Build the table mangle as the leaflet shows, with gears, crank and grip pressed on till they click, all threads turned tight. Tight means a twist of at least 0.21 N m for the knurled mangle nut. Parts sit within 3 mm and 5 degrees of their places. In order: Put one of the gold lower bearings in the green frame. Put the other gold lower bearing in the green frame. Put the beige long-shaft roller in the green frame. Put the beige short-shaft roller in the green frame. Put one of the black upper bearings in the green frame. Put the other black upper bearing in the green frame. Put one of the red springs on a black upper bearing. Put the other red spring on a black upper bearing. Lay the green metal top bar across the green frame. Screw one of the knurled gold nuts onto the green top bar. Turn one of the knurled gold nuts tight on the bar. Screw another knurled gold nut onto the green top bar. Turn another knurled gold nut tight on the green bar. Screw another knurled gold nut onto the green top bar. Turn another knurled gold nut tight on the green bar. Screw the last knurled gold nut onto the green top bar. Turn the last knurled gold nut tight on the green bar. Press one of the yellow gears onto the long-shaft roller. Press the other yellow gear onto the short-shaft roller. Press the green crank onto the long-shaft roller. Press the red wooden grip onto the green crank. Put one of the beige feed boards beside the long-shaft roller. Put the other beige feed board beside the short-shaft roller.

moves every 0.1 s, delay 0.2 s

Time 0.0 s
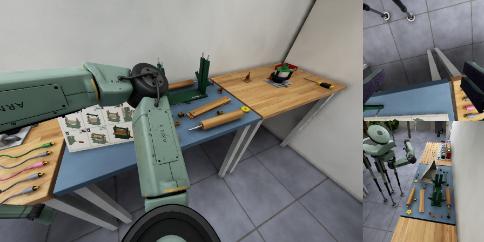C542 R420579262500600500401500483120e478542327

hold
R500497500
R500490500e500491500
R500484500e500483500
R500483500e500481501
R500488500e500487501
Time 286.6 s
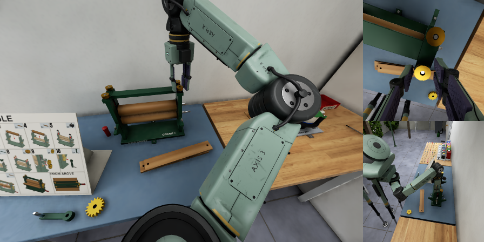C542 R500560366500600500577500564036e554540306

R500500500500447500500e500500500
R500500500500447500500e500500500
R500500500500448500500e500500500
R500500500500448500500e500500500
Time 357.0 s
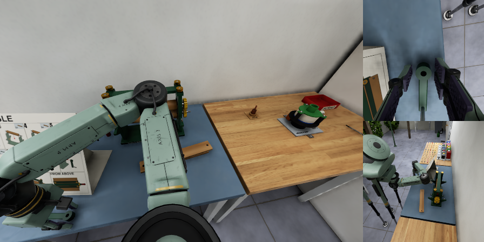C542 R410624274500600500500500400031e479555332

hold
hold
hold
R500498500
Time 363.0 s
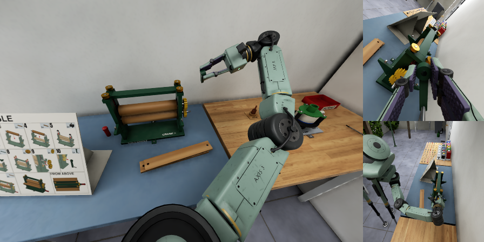C542 R527556379407533484467442574024e566571306

R501539499483504505500
R500539500482504506500
R501538500482503506500e503526493
R501539500482502505500
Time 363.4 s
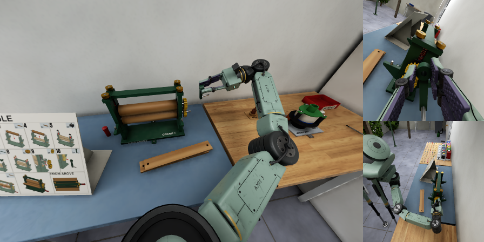C542 R527573379403520483477462589024e569586303

R501539500482502505500
R499536500484501505500
R498532499486501504500
R495525498489500502500
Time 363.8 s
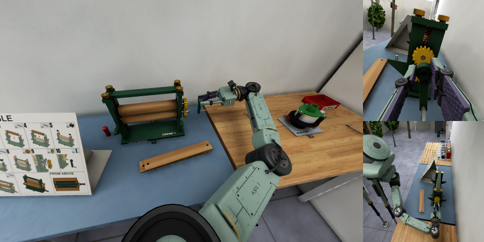C542 R527590379402506483482486597024e568597301

R493515498494500501500
R492507499498500501500
R495503499
hold
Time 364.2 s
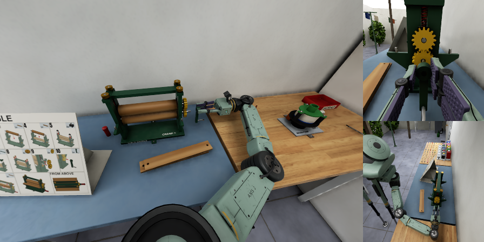C542 R525600378402500483483498598024e567603300

R499499500
hold
hold
R496500499499500499500
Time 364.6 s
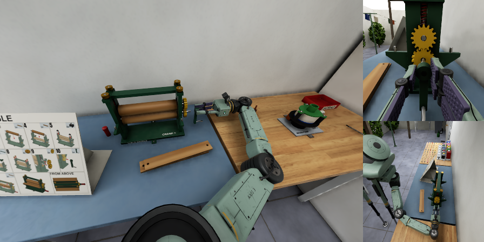C542 R524600378402500483483498598024e567603300

R491500498
R489500497
R490499497
R491499498499500500500
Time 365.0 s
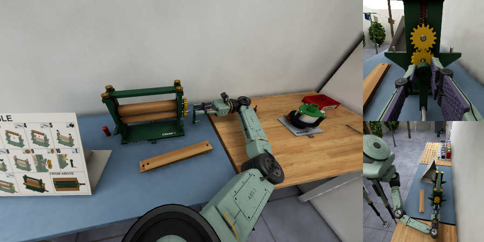C542 R521600377402501483483499598024e568604299

R492500498
R494500499
R496500499
hold
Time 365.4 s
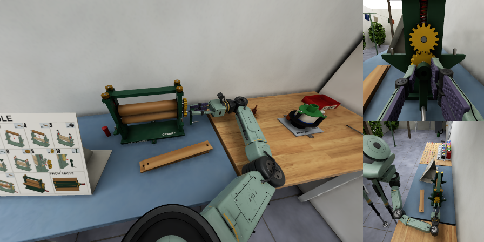C542 R517600377402501483483500598024e568605297

R499500500
hold
hold
R492499499e502498498
R485499497
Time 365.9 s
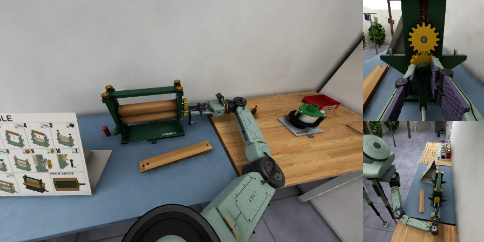C542 R516600376402501482482500598024e568605297

R485500497
R489500498
R490500498
R487500498
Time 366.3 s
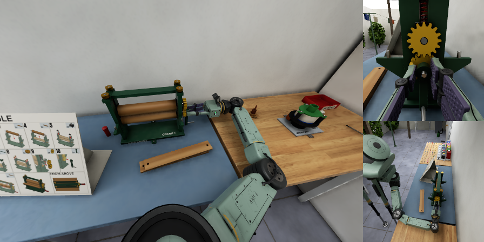C542 R511600375402501483483500598024e569606296

hold
hold
R495500499
R501500500
R504500501
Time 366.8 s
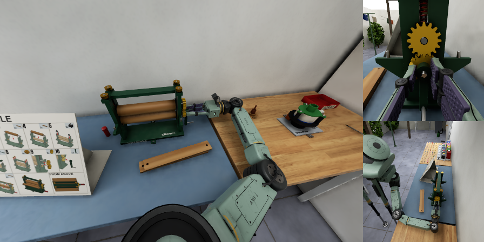C542 R511600375401501483483500599024e569606296

R505500502
R505500502
hold
hold
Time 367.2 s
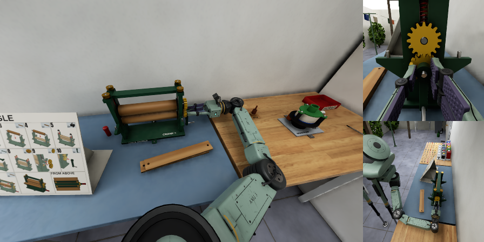C542 R512600376402501482482500598024e569606296

hold
R502500501
R500500500500500500518
hold
hold
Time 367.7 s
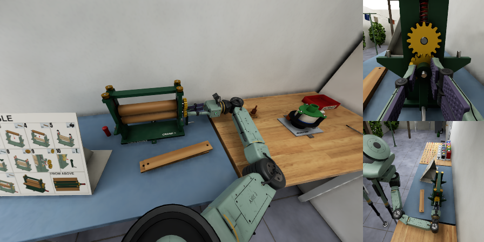C542 R512600376402501482482500598024e569606296

R500500500
hold
hold
hold
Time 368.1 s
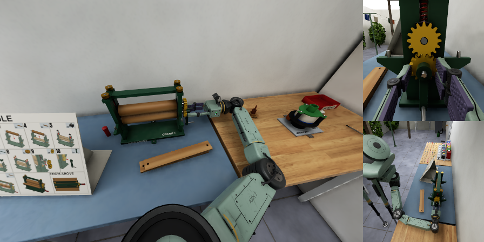C542 R512600376402501482482500598042e569606296

hold
R502500501
R505500501
R510500502
R514499503
R514492504
